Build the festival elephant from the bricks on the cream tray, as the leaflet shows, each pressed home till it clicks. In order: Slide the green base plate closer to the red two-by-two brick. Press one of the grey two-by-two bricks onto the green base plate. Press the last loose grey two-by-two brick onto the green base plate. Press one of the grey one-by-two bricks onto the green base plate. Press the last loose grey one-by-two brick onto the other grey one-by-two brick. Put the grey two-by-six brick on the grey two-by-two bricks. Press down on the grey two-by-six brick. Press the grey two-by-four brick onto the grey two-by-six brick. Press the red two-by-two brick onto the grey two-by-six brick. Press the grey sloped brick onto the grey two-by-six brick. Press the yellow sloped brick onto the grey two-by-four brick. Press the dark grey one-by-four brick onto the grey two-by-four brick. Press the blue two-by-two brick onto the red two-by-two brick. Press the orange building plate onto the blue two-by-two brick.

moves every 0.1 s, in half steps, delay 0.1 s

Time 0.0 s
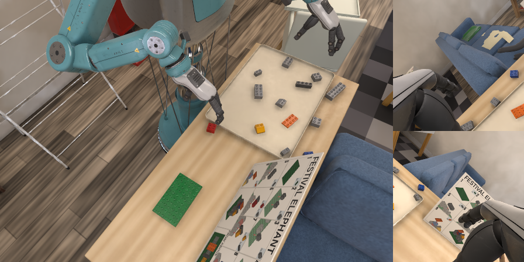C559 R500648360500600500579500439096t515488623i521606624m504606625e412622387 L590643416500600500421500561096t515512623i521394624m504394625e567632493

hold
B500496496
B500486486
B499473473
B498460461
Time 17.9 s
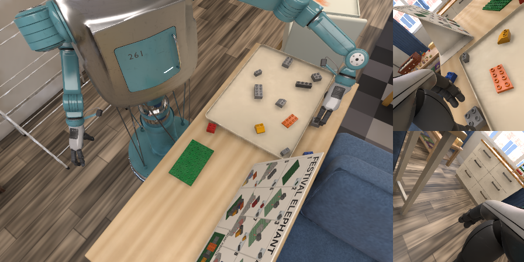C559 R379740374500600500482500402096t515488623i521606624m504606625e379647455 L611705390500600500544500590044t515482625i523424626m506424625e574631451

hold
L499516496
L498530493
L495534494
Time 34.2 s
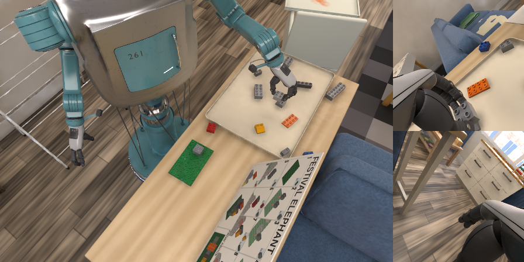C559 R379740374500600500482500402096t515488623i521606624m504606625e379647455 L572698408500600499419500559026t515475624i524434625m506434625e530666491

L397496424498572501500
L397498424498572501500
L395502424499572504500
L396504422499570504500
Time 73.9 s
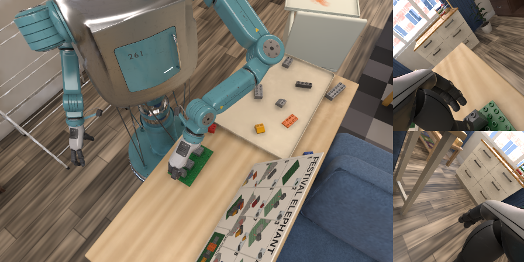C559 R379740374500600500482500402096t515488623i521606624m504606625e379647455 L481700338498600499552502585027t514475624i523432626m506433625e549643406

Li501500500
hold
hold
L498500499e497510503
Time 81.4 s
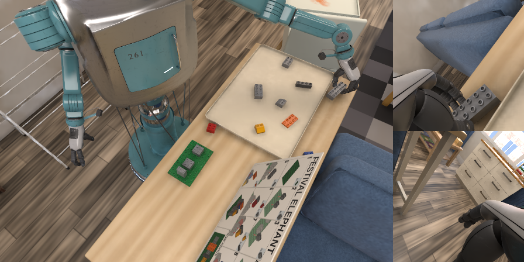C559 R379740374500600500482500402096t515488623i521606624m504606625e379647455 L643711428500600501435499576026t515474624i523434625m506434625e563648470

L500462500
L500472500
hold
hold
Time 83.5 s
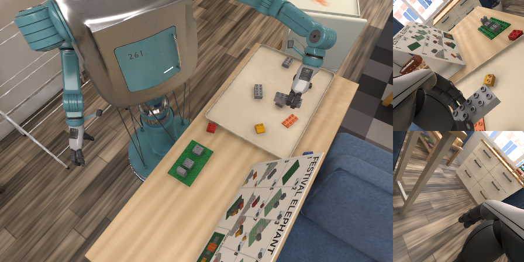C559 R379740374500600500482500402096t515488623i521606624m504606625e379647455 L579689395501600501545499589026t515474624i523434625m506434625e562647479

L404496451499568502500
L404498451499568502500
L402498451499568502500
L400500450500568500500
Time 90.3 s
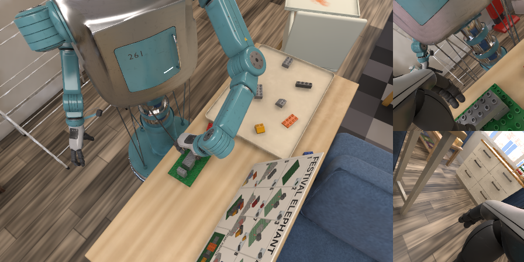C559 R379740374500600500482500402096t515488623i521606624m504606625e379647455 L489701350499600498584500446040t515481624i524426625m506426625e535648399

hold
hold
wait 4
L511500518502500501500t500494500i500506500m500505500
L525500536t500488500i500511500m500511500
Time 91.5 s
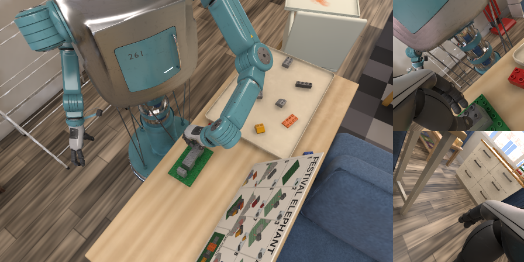C559 R379740374500600500482500402096t515488623i521606624m504606625e379647455 L495701359500600499583500445012t515467625i524440626m506440625e542650406

L500508500502500501500t500500499i500501500m500501500
L500516500t501490497i499507498m500506498
L500518500t500500501i500502500m500501500
L500518500t500498500i500501500m500501500
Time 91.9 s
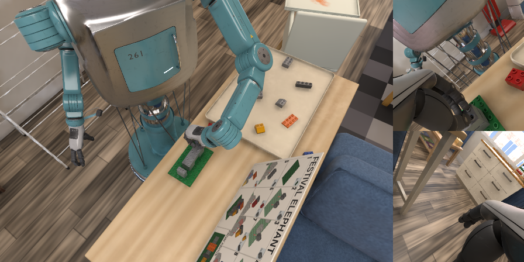C559 R379740374500600500482500402096t515488623i521606624m504606625e379647455 L495703359499600500583501445002t516461622i523444624m506443624e542651406

L502524499t500492497i499504498m499504498
L502526499t501488495i499506498m499507497
Lt500491496m500505498
Lt501494498i500502500
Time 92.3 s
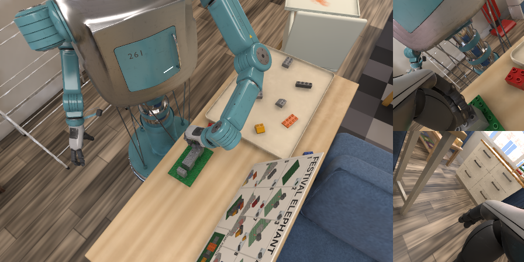C559 R379740375500600500482500402096t515488623i521606624m504606625e379647455 L495704360499600500583501444000t516456621i523448622m506447622e541652406

Lt501495498m500501500
Lt501496499
L505520497t501497499i500500501m500500501
L505506497t501498500m500499501
L505490497t501498500i500499502
L504474499t499507503i501494503m500495502e513486498
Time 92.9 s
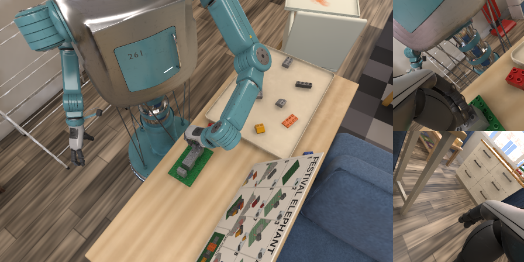C559 R379740375500600500482500402096t515488623i521606624m504606625e379647455 L495703359499600500583501445000t516457622i523448623m506447623e541652406

L500462500
L500458500i500497501
L500458500
L500472500i500500499
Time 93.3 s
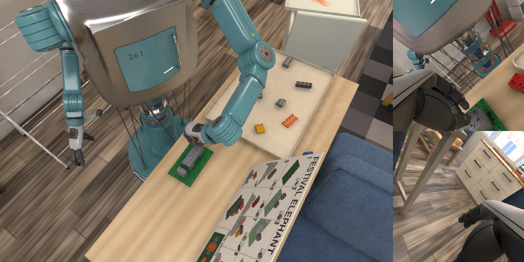C559 R379740374500600500482500402096t515488623i521606624m504606625e379647455 L495697359500600500583500445006t515463624i524442626m506443625e543649406

hold
hold
hold
hold
Le486516504
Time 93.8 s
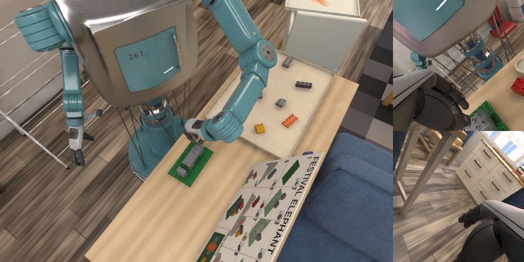C559 R379740374500600500482500402096t515488623i521606624m504606625e379647455 L495693359500600500583500445007t515464625i524443625m506442625e544648405

Le472534509
L500500500e464540510
Le460538509
Le458536509
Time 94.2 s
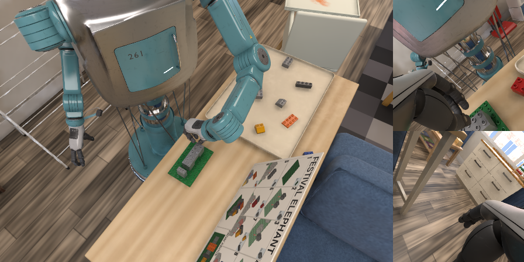C559 R379740374500600500482500402096t515488623i521606624m504606625e379647455 L496693359499600500583501445007t515464625i524442625m506442625e537655407

Le458532507
hold
hold
hold
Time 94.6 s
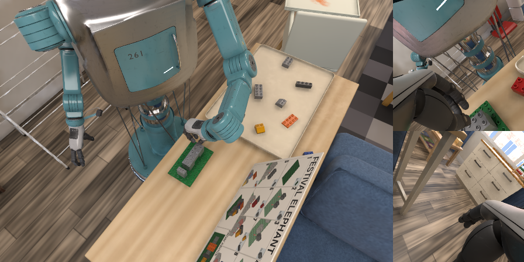C559 R379740374500600500482500402096t515488623i521606624m504606625e379647455 L495693359499600500583501445007t515464625i524442625m506442625e532659408

L521502521500494500500t500504500i500496500m500496500e529502523
L542502543500486500500t500510500i500491500m500491500e560504551
L562504566500466500500t501514500i500486500m500486500e574516588
L573504579500446500500t501517499i500483500m500484500
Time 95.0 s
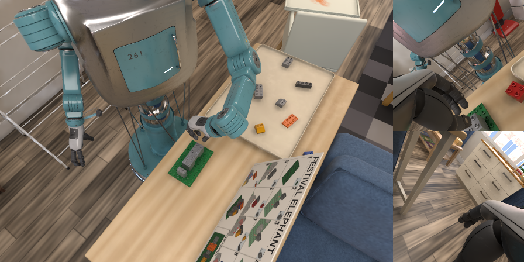C559 R379740374500600500482500402096t515488623i521606624m504606625e379647455 L501693365500600500587500451019t515470625i524436625m506436625e542661418

L575502580502434501500t500518499i500483500m500483500
L569502572502432501500t500518500i500483500m500483500
L562504566502432501500t500515500i500485500m500485500
L559504563500432500500i500491500
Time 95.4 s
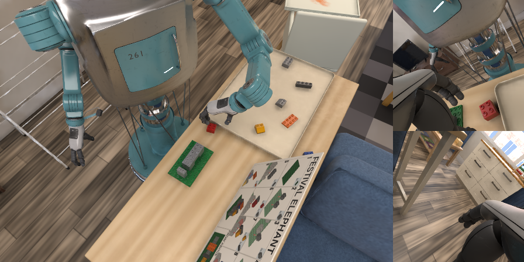C559 R379740374500600500482500402096t515488623i521606624m504606625e379647455 L515694380500600500600500491058t515489624i524417625m506417625e551663440

L557504560500432500500
L556506558500432500500e502476628
L556508558502432501500e491470624
L556508558502432501500e482464620
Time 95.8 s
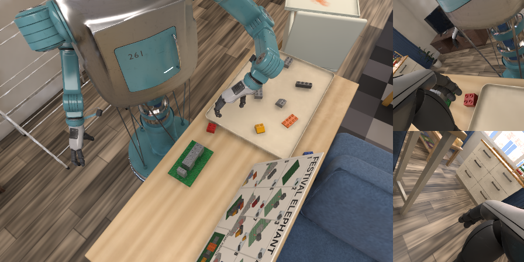C559 R379740374500600500482500402096t515488623i521606624m504606625e379647455 L527695393500600500591500541075t515498624i524408625m506408625e554660469

L555510560500432500500e469464614
L557512560501432498500e452470607
L562512566501432498500e432480597
L567514571502432501500e417488586
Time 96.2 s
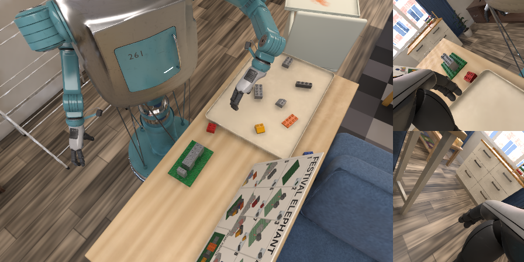C559 R379740374500600500482500402096t515488623i521606624m504606625e379647455 L539696405500600500559500581076t515498624i524408625m506408625e548653493

L575518580502434501500e410492572
L578522583502442499500e415496555
L563528570502464499500e442496533
L542532548e475496516
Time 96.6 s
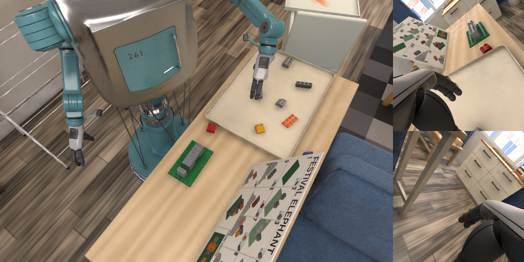C559 R379740374500600500482500402096t515488623i521606624m504606625e379647455 L555699422499600500516500599076t515498624i524408625m506408625e530650509

L520522523
L506510508
hold
hold
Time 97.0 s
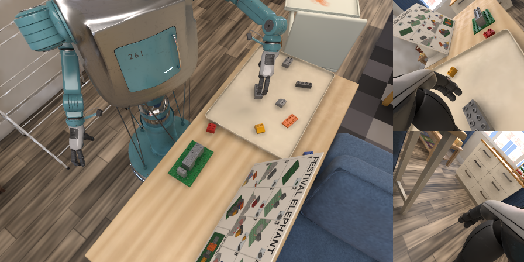C559 R379740374500600500482500402096t515488623i521606624m504606625e379647455 L560704428500600500510500599076t515498624i524408625m506408625e527650511

L497514497
L495528494498500499500
L497534497
L498530499
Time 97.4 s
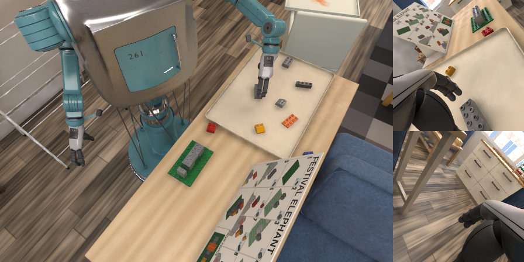C559 R379740374500600500482500402096t515488623i521606624m504606625e379647455 L560708428500600500510500599076t515498624i524408625m506408625e526651510

L498524499
L500518500
L500510500
hold
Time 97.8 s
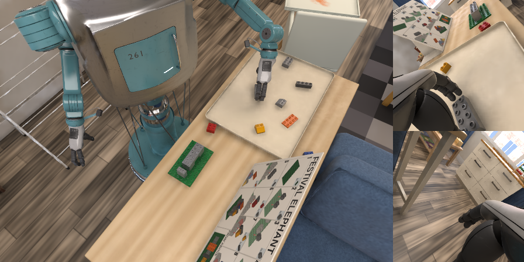C559 R379740374500600500482500402096t515488623i521606624m504606625e379647455 L560712428500600500510500599076t515498624i524408625m506408625e525653509

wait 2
Lt500493500i500506500m500505500
hold
Lt500494500i500506500m500505500
Lt500494500i500506500m500505500
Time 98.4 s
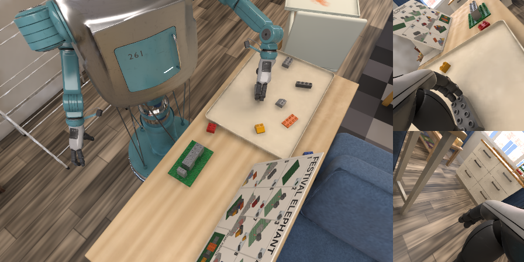C559 R379740374500600500482500402096t515488623i521606624m504606625e379647455 L559712428500600500510500599067t515494624i524413625m506411625e525653509

Lt500495500i500506500m500505500
Lt500500501i499500500m500505500
L500496500t500495500i499502500m500502500
L500488500t501483499i499507500m500505499
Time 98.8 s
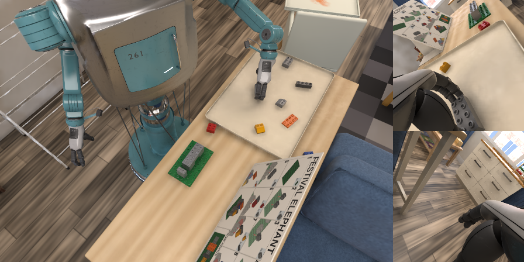C559 R379740374500600500482500402096t515488623i521606624m504606625e379647455 L559712428500600500510500599061t515492624i524416625m506416625e525653509

L500478500t502473496i499512499m500510498
L500468500t502472496i499514499m500512498
L500464500t501472495i499515498m500514497
L500464500
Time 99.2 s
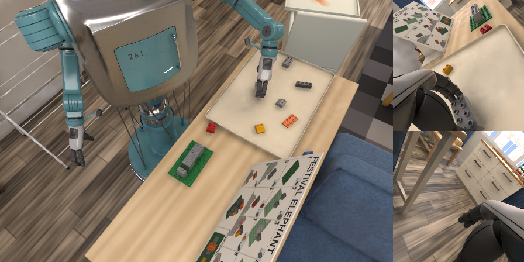C559 R379740374500600500482500402096t515488623i521606624m504606625e379647455 L559707428500600500510500599058t515489624i523416625m506416625e526651511

L500472500
Li499515499
hold
hold
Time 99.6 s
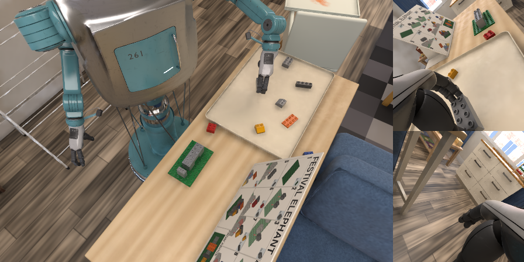C559 R379740374500600500482500402096t515488623i521606624m504606625e379647455 L559702428500600500510500599058t515489624i524417625m506416625e526649511

L486494475
L470486447500502500500
L451484419500508500500
L436486398500512500500e546542436
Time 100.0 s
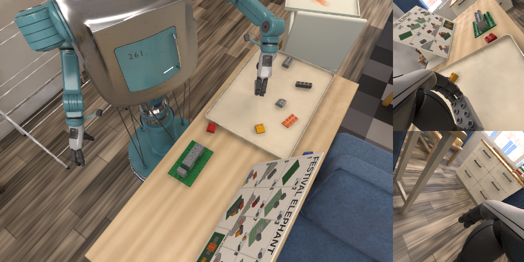C559 R379740374500600500482500402096t515488623i521606624m504606625e379647455 L556701423500600500511500599058t515489624i524417625m506416625e529651509

L431486386500514500500e550552415
L430484384500518500500e547554397
L427484385500520500500e536552383
L423486386499522502500e520552373
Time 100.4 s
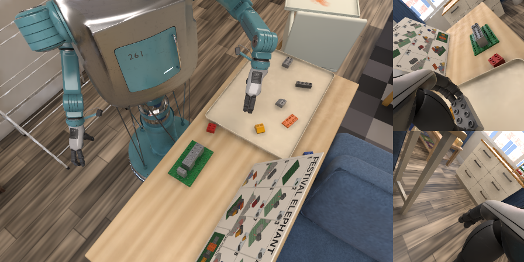C559 R379740374500600500482500402096t515488623i521606624m504606625e379647455 L542698399500600501521499598058t515489624i524417625m506416625e539661492

L417490391499522502500e503550370
L409492397499522502500e485542373
L401494404499522502500e473534380
L397496412498522501500e462526387
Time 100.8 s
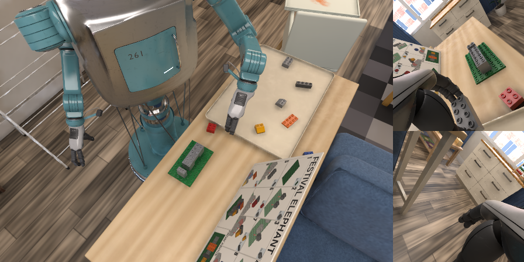C559 R379740374500600500482500402096t515488623i521606624m504606625e379647455 L522696373500600501538499592058t515489624i524417625m506416625e539673457

L394498415498520499500e454518393
L394500415500518500500e447510395
L393500417499514502500e452498401
L398504420499512502500e479482408
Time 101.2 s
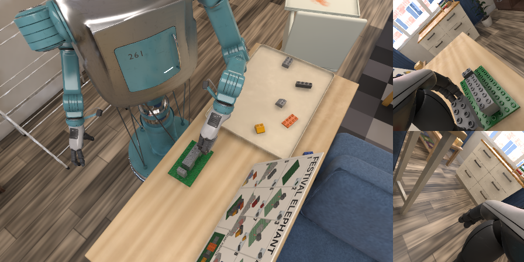C559 R379740374500600500482500402096t515488623i521606624m504606625e379647455 L503696357500600502550498587058t515489624i524417625m506416625e531675440

L422514440e502474428
L449522460e511478455
L475520480e508488481
L493512494
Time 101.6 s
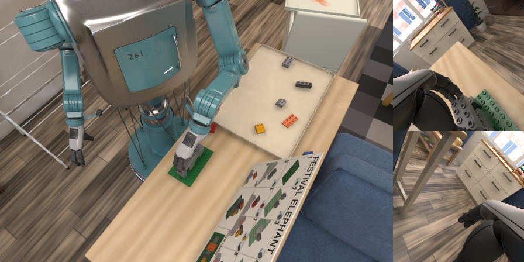C559 R379740374500600500482500402096t515488623i521606624m504606625e379647455 L486698344500600502554498584058t515489624i524417625m506416625e529671424

hold
hold
hold
L500500500
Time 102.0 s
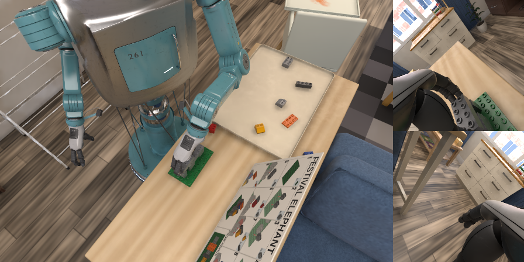C559 R379740374500600500482500402096t515488623i521606624m504606625e379647455 L485700343500600502554499584058t515489624i524417625m506416625e530670423

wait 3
L500502500
L500506500499500502500
L500508500
L500510500
L500512500
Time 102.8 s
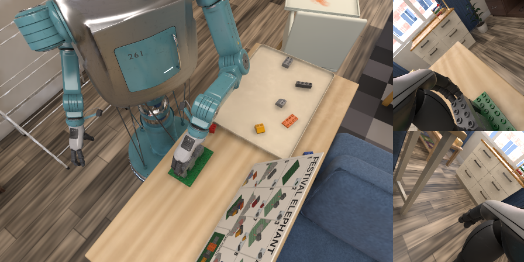C559 R379740374500600500482500402096t515488623i521606624m504606625e379647455 L485701343499600501554500584058t515489624i524417625m506416625e529671424

L500516500
L500522500t503472495i500514498m499513498
L499526502
hold
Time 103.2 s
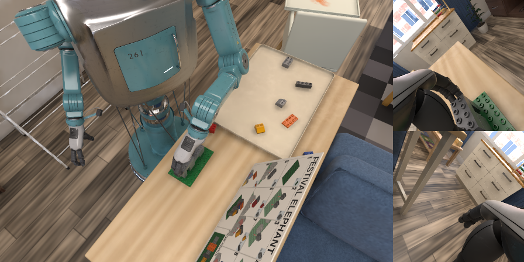C559 R379740375500600500482500402096t515488623i521606624m504606625e379647455 L484702343499600501554500584058t515490624i524417625m506417625e529671424

L501520502
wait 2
L499510502500500500500t501485499i499507500m500506499
L498502501t499500500i500500501m500501500
L498500499t500501500i500499500m500499500
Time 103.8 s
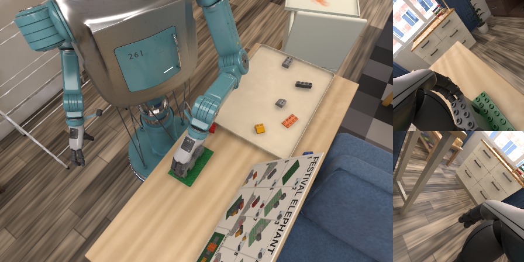C559 R379740374500600500482500402096t515488623i521606624m504606625e379647455 L484703342499600500554501584059t515491624i524417625m506417625e529671424

L498500499t500501500i500499500m500499500
L498494499t501501500i500498499m500498500
L498484499t500502500i500497500m500497500
L500472500t500507500i500492500m500492500
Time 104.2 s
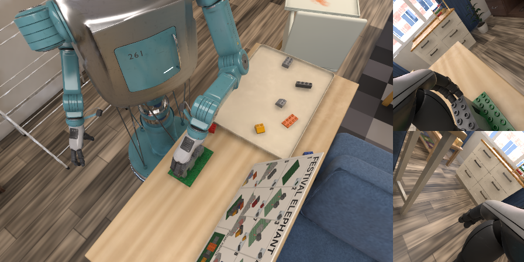C559 R379740374500600500482500402096t515488623i521606624m504606625e379647455 L484702342499600501554500584064t515494624i524415625m506415625e529671424

L500464500t500506500
L500456500t500503500
L500452500e516484482
L500468500e517486486
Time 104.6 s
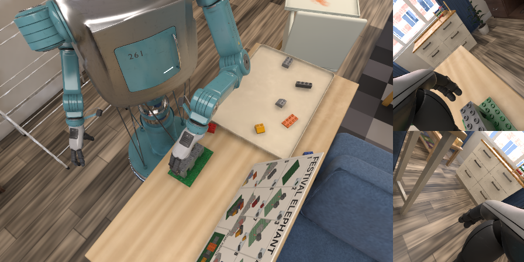C559 R379740374500600500482500402096t515488623i521606624m504606625e379647455 L484692342498600500554501584076t515499624i524408625m506408625e531669421

L502490501500500500500
hold
hold
L514484510500508500500t500496500i500504500m500503500
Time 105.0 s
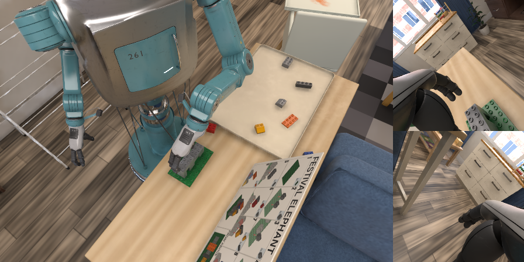C559 R379740374500600500482500402096t515488623i521606624m504606625e379647455 L484691342498600500554501584076t515499624i524408625m506408625e532668420

L531470524500518500500t500491500i500510500m500509500
L555478539500538500500t500487500i500513500m500512500
L570498552500556500500t500488500i500511500m500512500
L569510557500564500500t500493500i499503500m500503500
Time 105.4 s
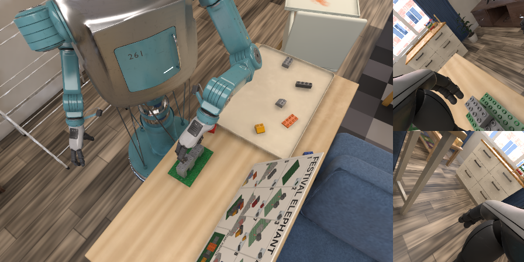C559 R379740374500600500482500402096t515488623i521606624m504606625e379647455 L492687349499600500570501571055t515489624i524419625m506418625e539665423

L559514561500566500500t500501500i500501500m500501500
L549516562501568498500t500498500i500502500m500502500
L539518566501568498500t501491499i500505500m500505500
L529522573502568501500t500499500i500502500m500501500
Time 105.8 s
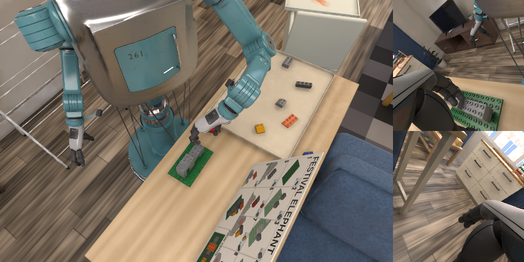C559 R379740374500600500482500402096t515488623i521606624m504606625e379647455 L505690364500600499597500524044t515482624i524424625m506423625e552659431

L521526577502568501500t500496500i500503500m500502500
L516538582501566498500t500502500i500499500m501500500
L512552581501562498500
L508560559502542501500t500502500
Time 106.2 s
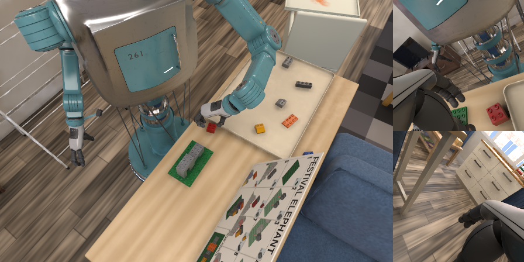C559 R379740374500600500482500402096t515488623i521606624m504606625e379647455 L508696379500600499598500482041t515481624i524425625m506424625e555658435

L506556531502520501500
L503534511
L501512502
hold
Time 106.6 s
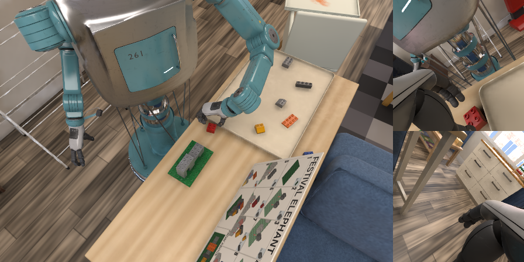C559 R379740374500600500482500402096t515488623i521606624m504606625e379647455 L509705385500600500595500468043t515482624i524424625m507424625e555659439

hold
L496514499
L494528500
L496534501
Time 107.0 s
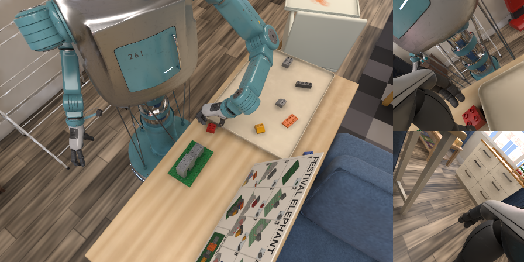C559 R379740374500600500482500402096t515488623i521606624m504606625e379647455 L509707385500600500595500468043t515482624i524424625m507424625e555660439

L500530500
L500524500
L500518500
L500510500
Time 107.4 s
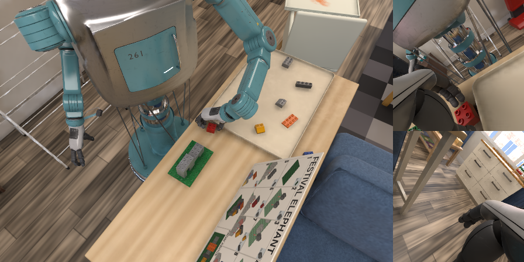C559 R379740374500600500482500402096t515488623i521606624m504606625e379647455 L508713385500600500595500468043t515482624i524424625m507424625e553661439

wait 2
Lt500498500i500502500m500502500
Lt500495500i500504500m500504500
Li500504500m500504500
Lt500496500i500504500m500504500
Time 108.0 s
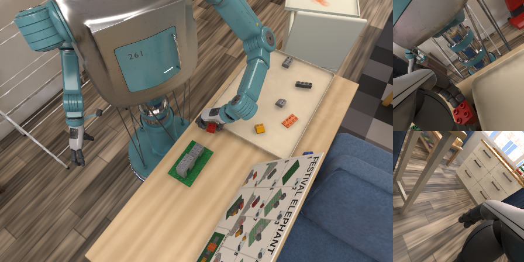C559 R379740374500600500482500402096t515488623i521606624m504606625e379647455 L508714385500600500595500468036t515478624i524428625m507427625e552662439

Lt500497500i500504500m500504500
Lt500497500i500504500m500504500
Lt500497500i500504500m500504500
Lt500501500i500504500m500504500
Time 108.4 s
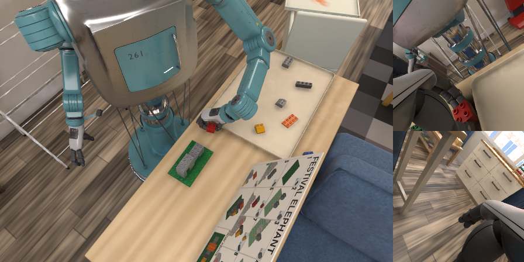C559 R379740374500600500482500402096t515488623i521606624m504606625e379647455 L508714385500600500595500468030t515476624i524432625m507432625e553662439

Lt500496499i500501499m499501499
Lt501485496i499505498m499505498
Lt502475493i499509498m499509497
Lt502475492i499511497m500511496
Li498513497m500512496
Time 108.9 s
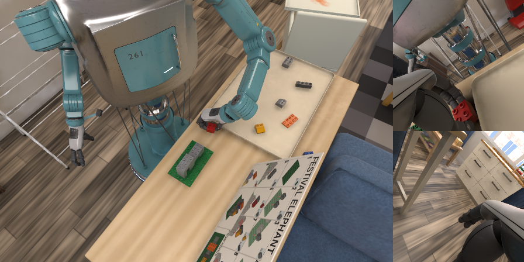C559 R379740374500600500482500402096t515488623i521606624m504606625e379647455 L508714385500600500595500468027t516474624i524432625m506432625e553662439

L500492500
L500484500
L500472500
L500466500
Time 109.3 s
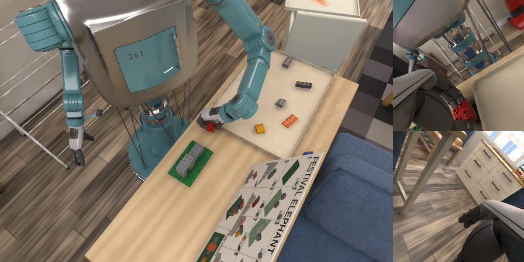C559 R379740374500600500482500402096t515488623i521606624m504606625e379647455 L508712385500600500595500468026t515473624i523432625m507433625e553661439

L500464500
L500466500
L501478498
hold
